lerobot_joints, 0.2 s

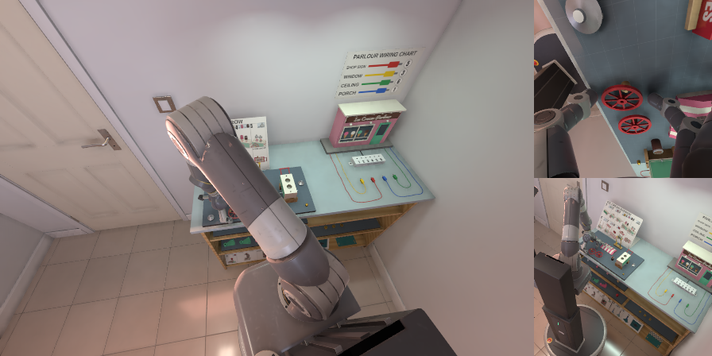R joints -27 46 -7 110 -21 41 48, 504 118 38, -9 -24 -97, 89 -46 3, 75, tips 0 -50 176, 30 124 157, 0 48 178, -30 125 157. Torso joints 869. Base. Head -21 52. Camera 10 129 882, 58 -23 -78, -36 -93 0
{"j1.pos": -27.1, "j2.pos": 45.9, "j3.pos": -6.8, "j4.pos": 109.7, "j5.pos": -21.0, "j6.pos": 40.8, "j7.pos": 48.0, "grip.pos": 49, "thumb_x.pos": 0.0, "thumb_y.pos": -50.3, "thumb_z.pos": 175.9, "index_x.pos": 30.3, "index_y.pos": 124.3, "index_z.pos": 156.9, "middle_x.pos": 0.0, "middle_y.pos": 48.1, "middle_z.pos": 177.8, "ring_x.pos": -30.3, "ring_y.pos": 124.7, "ring_z.pos": 157.1, "t1.pos": 869.2, "forward.pos": 0.0, "left.pos": 0.0, "turn_left.pos": 0.0, "pan.pos": -21.3, "tilt.pos": 51.7}

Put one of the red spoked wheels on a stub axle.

{"j1.pos": -27.1, "j2.pos": 46.0, "j3.pos": -6.8, "j4.pos": 109.8, "j5.pos": -21.0, "j6.pos": 40.6, "j7.pos": 48.0, "grip.pos": 48, "thumb_x.pos": 0.0, "thumb_y.pos": -48.3, "thumb_z.pos": 175.9, "index_x.pos": 30.3, "index_y.pos": 124.4, "index_z.pos": 156.8, "middle_x.pos": 0.0, "middle_y.pos": 46.1, "middle_z.pos": 177.8, "ring_x.pos": -30.3, "ring_y.pos": 124.6, "ring_z.pos": 157.2, "t1.pos": 869.2, "forward.pos": -0.1, "left.pos": 0.0, "turn_left.pos": 0.0, "pan.pos": -21.2, "tilt.pos": 51.7}
